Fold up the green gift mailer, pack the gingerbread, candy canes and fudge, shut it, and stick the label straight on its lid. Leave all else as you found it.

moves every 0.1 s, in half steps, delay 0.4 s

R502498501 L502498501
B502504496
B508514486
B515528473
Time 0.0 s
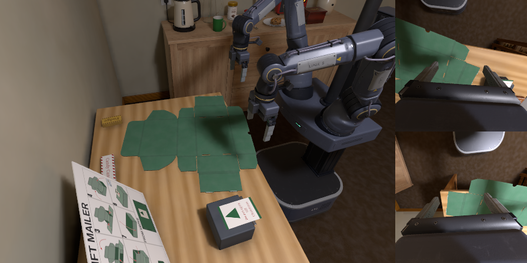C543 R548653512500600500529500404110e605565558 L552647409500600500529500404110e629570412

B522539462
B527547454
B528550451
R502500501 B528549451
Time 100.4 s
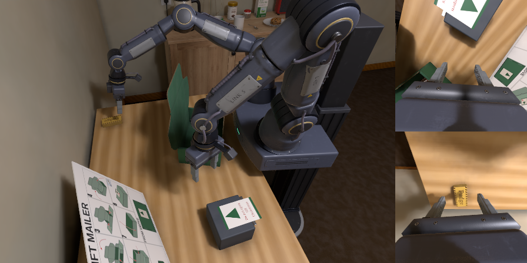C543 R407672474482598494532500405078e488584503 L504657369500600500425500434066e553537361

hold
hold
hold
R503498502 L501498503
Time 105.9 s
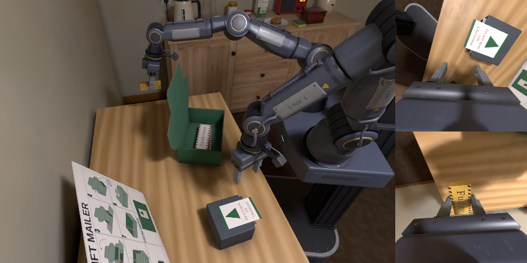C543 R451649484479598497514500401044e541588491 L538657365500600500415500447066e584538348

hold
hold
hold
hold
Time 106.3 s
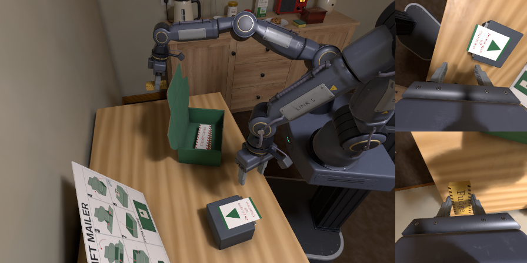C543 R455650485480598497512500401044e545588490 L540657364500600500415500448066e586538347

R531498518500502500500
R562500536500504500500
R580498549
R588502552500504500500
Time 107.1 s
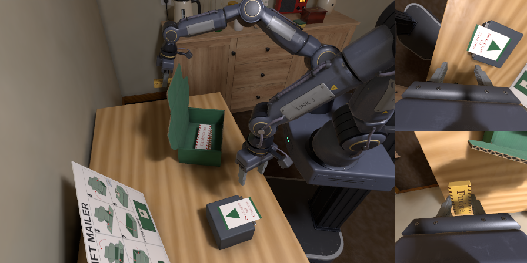C543 R467650493479598498510500401044e557571504 L540657364500600500415500448066e587538347

R597502557500506500500
R600502559500506500500
R588506536498506499500
R563510484499506497500
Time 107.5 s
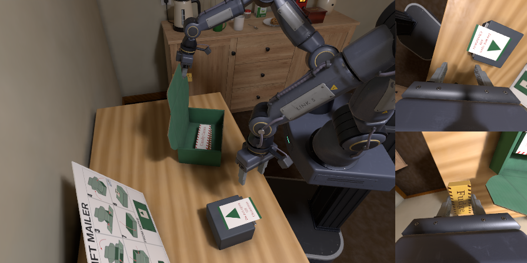C543 R488651505479598499506500400044e573559513 L540657364500600500415500448066e587538347

R536514435501508498500
R512516405
R497516391500506500500e467498462
R491516388500506500500
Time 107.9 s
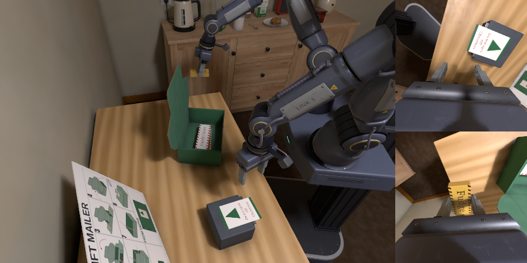C543 R505652515478598499502500400044e584553517 L540657364500600500415500448066e587538347

R491514388500506500500
R490514390500506500500
R490516390499506502500
R492516391499506502500
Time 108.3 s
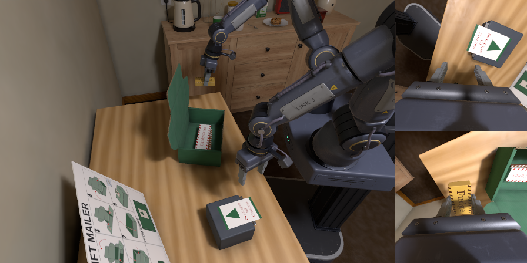C543 R509656497479598501497500400044e582550510 L540657364500600500415500448066e587538347

R492514391
R492514391500504500500
R490516390500506500500
R492516391500506500500
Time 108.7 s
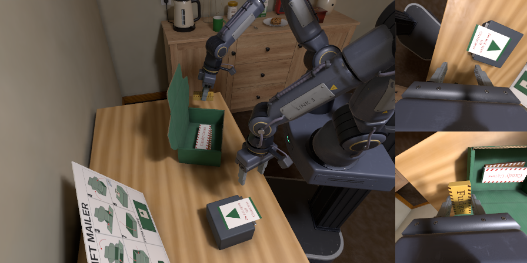C543 R507659473479598502492500400044e573551497 L540657364500600500415500448066e587538347

R494512408497504501500e473524443
R498504452e486514476
Re496506495
R502498501500500500500
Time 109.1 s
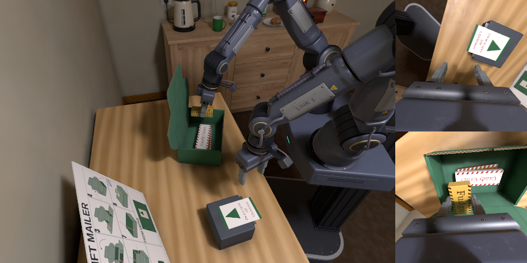C543 R505663450479598503488501401044e565554481 L540657364500600500415500448066e587538347

hold
hold
R502524501
R502552501
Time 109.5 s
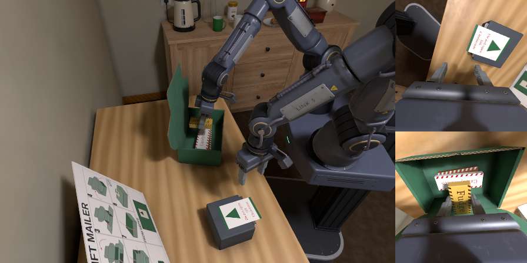C543 R503665437479598502486500401044e562557474 L540657364500600500415500448066e587538347

R503564502
R503558502
R503542502
R502524501499500502516
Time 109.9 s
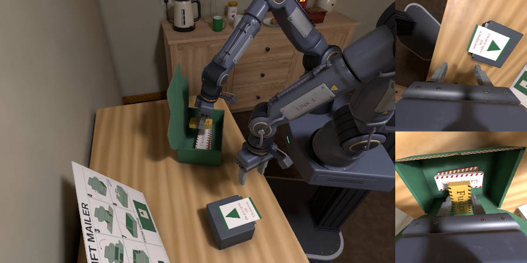C543 R503669437480598503486500401044e560559472 L540657364500600500415500448066e587538347

R502510501
R502502501
hold
hold
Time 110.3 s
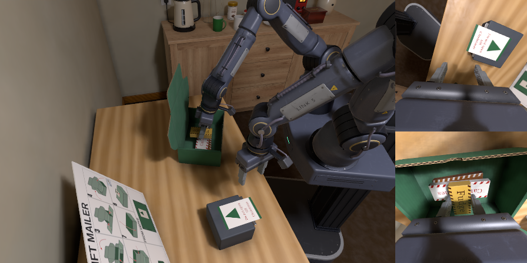C543 R504680437480598503486500401044e556564469 L540657364500600500415500448066e587538347

hold
hold
hold
R502458501 L505454507500494500500
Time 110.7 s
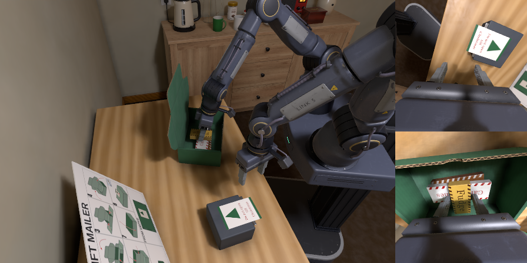C543 R503681437479598503486500401060e556564468 L540657364500600500415500448066e587538347

R502418501 L509408512500488500500
R503396502e536454533 L511386516499486502500
R503402502e533462531 L511400513500486500500
R499402502e535464527 L506434510
R500410500 L504476505501496498500
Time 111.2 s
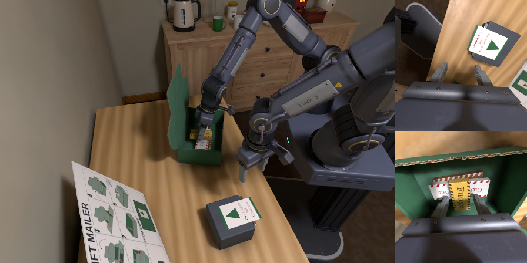C543 R503675437479598503486500401060e557563469 L540651365500600500416500445066e590537347

R502444501 L502498501
hold
hold
R502500501
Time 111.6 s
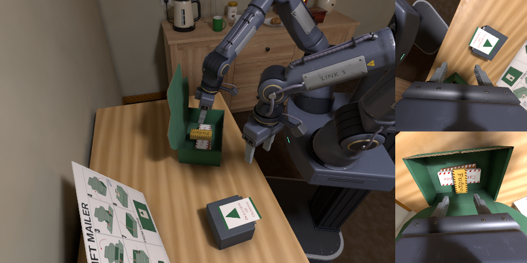C543 R504654437479598502486499401060e565553476 L542634367499600500421500439066e606535346

hold
R502506501e498510499 L502506501e500508500
R502520501e498522499 L502520501e500522500
R502534501e498538499 L502534501e500536500
R502544501e497544498 L502544501e497542501
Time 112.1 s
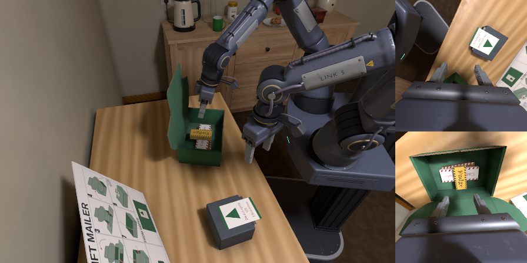C543 R503649437479598503486500401060e568551477 L542634367500600500421500439066e606535346

R502552501e495548497 L502552501e493542500
R504550500e495548497 L503550502e495544501
R502544501e498544499 L504542500e497542501
R502540501e498542499 L503540502e500542500
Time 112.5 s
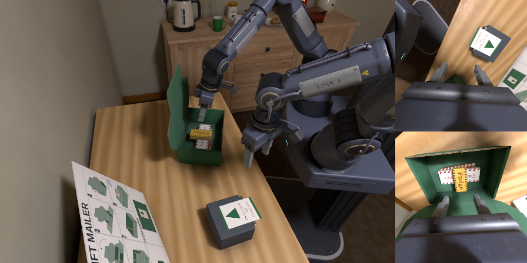C543 R503656437479598503486500401060e568557477 L542641367500600500421500439066e605541346

R502540501e498544499 L502542501e497542501
R502540501e497544501 L502540501e497542501
R502538501e499542502 L502538501e500540500
R503538499e500542500 L502538501e500540500
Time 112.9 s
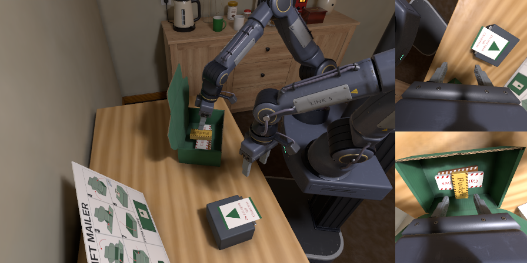C543 R503666437479598503486500401060e567565477 L542650367500600500421500439066e605548346

R503534499e500540500 L502534501e503542499
R502526501e503538502 L502526501e508542498
R502512501e503522502 L503512499e505526499
hold
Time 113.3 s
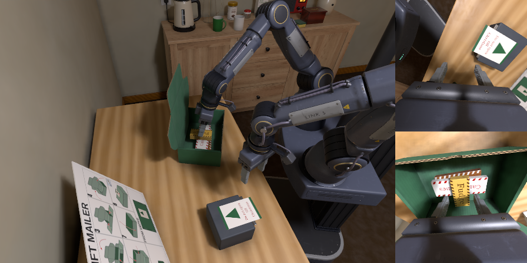C543 R503676437479598503486500401060e567576477 L542661367500600500421500439066e605559346

hold
hold
hold
R502454504 L460486513502514501483
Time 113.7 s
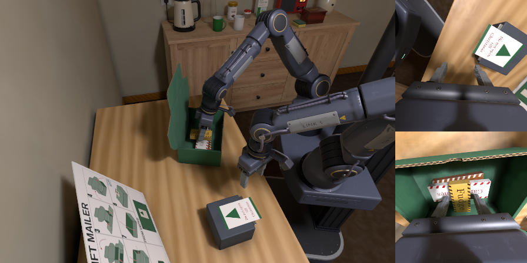C543 R503679437479598503486500401060e568581477 L542664367500600500421500438066e606565346

R505412512500496500489 L416472525503530502500
R514414539501478498500 L398468531504536500500
R525436568502460497500 L398468531504536500500
R531456590502448497500 L401468530506536501500
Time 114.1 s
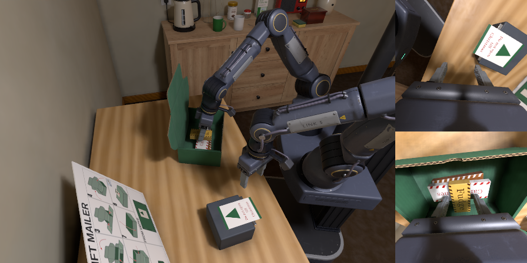C543 R504679437480598503486500401060e568581477 L541664367500600500420500439066e606565346

R536466597502442497500 L401466530505536503500
R535474599502442497500 L401468530505536503500
R536474597502442497500 L402468528506534501500
R536474600503440495500 L399468526506536501500
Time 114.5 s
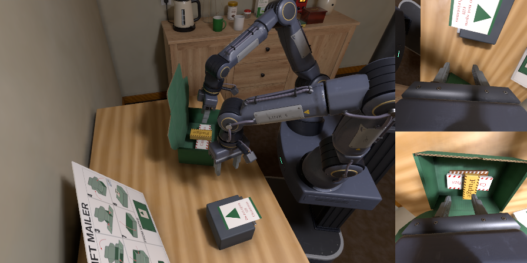C543 R507662447480598499506501400049e577575486 L519657373501600504407502462049e590567348

R530472599503438495500 L399468529506536501500
R503470594502434497500 L399468529505534503500
R472466583502430497500 L406470526505532503500
R439468564503432495500 L442482517503520502500
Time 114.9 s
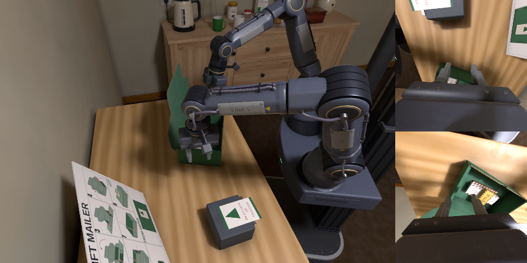C543 R514656469484598493548501412049e589572502 L497650379502600508401503488049e572572352

R416470544503436495500 L481494505
R408472534502442497500
R412474527504446498500
R443484518503464499500
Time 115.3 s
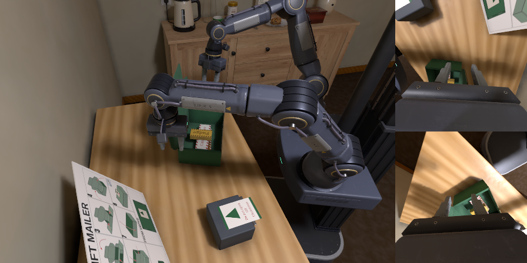C543 R509649489493599488587500450049e590576511 L476644385504599512401502514049e551586360

hold
R500498500
hold
hold
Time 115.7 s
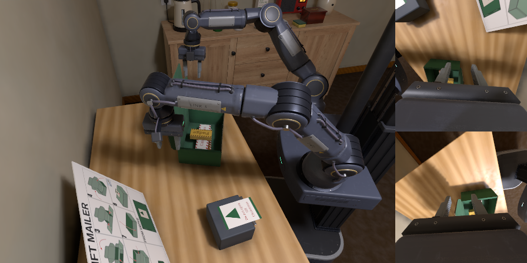C543 R492644495501599487599498485049e571589509 L476644385503599512401502514049e551586360

hold
R501500498
R499500497
hold
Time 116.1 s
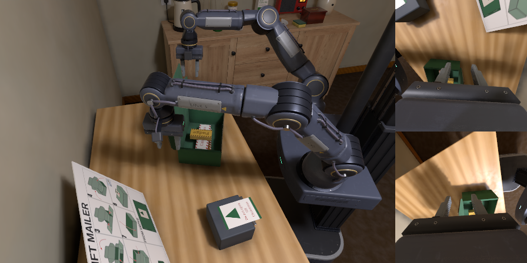C543 R492644495500599488599498486049e571589509 L476644385503599512401502514049e551585360

hold
hold
R498498464500500500495 L507498536500502500495
R493498433500500500460 L511498569500500500460
R492500435500500500460 L512500567500500500460
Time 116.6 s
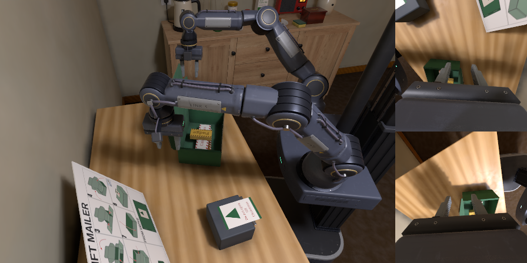C543 R492644495500599488599498486049e570589509 L476644385503599512401502514049e551585360

R494500459500500500460 L508500542500500500460
R498498480 L505498519500500500472
hold
L503498499
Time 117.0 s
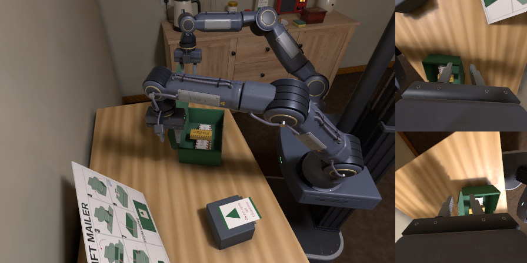C543 R491644486500599488599498486033e569589506 L477644394503599512401502514035e551585363

R504500500500504500500 L504500500500496500500
R515500497501524503500e516490512 L514500499501478503500
R525500494501544505500 L526500499500456504500
R529500489501556503500 L532500500501442503500
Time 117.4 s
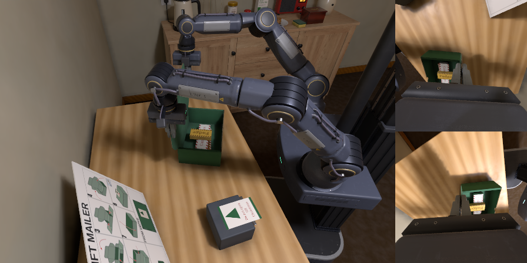C543 R490644483500599488599498486002e567589504 L478644398503599511401502514003e550585366

R529500487500560500500 L530500504500440500500
R526500483500562500500 L528500507500438500500
R523500481500560500500 L528500512500438500500
R522500478500560500500 L526500515500440500500
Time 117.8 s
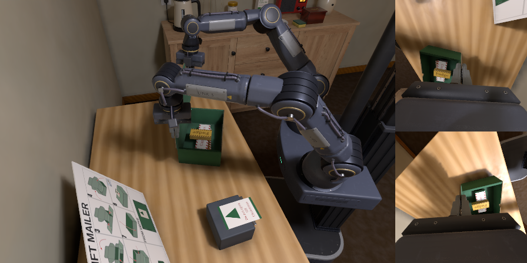C543 R493644482496599489593500464002e571586505 L481644398499599512400500493002e554582364

R519500476500560500500 L525500517500440500500
R520500474501558503500 L526502520501440503500
R522502471500558507500 L527504521503440506500
R524506468499560513500 L529506522505440512500
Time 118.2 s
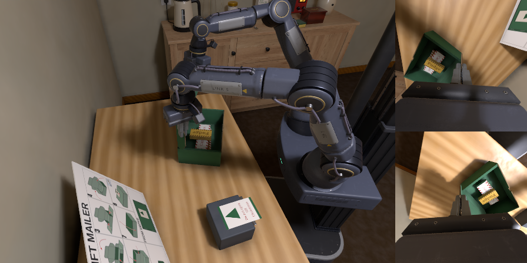C543 R499644478490599492563500423002e580578503 L488644400492599510417499444002e564574364

R524508468497560517500 L531510523507440516500
R523512469498554520500 L531512523509444519500
R522512471497548521500 L527514521511450520500
R521514475496538523500 L526516515512460523500
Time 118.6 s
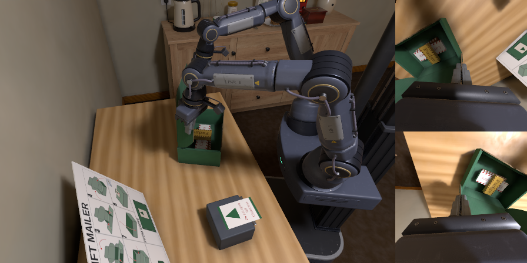C543 R502644473484599497529502404002e584575500 L493644404485599507445498417002e569571366

R522518478496530526500 L525518512511470525500
R522520485500518528500 L525520505509482528500
R524524491502508532500 L525524501507492532500
R526526495504502533500 L525526496504498533500
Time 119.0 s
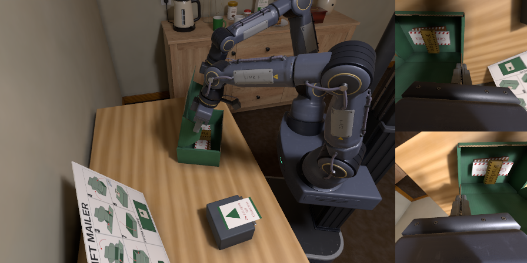C543 R507647467468595504489501401002e593569496 L499647408468595505483499402002e579566366

R524528495506500534500 L523528497503500534500
R521526496504498528500 L520526498504500528500
R515522497504498521500 L515520497503500523500e519492534
R513518498506498517500 L511516497501502519500
